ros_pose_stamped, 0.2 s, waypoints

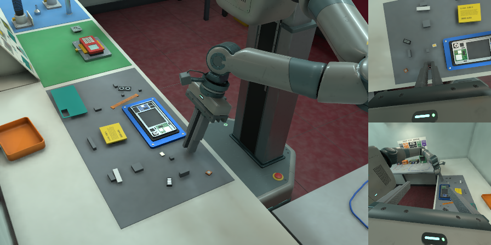R 468 -99 342, -21 91 -37, 96 11 -27, 128. L 497 362 26, 31 -1 -95, -2 -100 0, 11. Base. Camera 934 1023 754, -41 -66 -63, -86 51 4
right_pose: {position: {x: 0.4682, y: -0.0994, z: 0.3415}, orientation: {x: -0.604, y: -0.565, z: -0.281, w: 0.487}}
right_gripper: {position: 0.1280}
left_pose: {position: {x: 0.4965, y: 0.3617, z: 0.0263}, orientation: {x: 0.987, y: -0.010, z: 0.158, w: 0.002}}
left_gripper: {position: 0.0110}
base: {forward: 0.0000, left: 0.0000, turn_left: 0.000}

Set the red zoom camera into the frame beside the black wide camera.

right_pose: {position: {x: 0.4681, y: -0.0994, z: 0.3415}, orientation: {x: -0.604, y: -0.565, z: -0.282, w: 0.487}}
left_pose: {position: {x: 0.4966, y: 0.3616, z: 0.0293}, orientation: {x: 0.987, y: -0.010, z: 0.159, w: 0.002}}
left_gripper: {position: 0.0090}
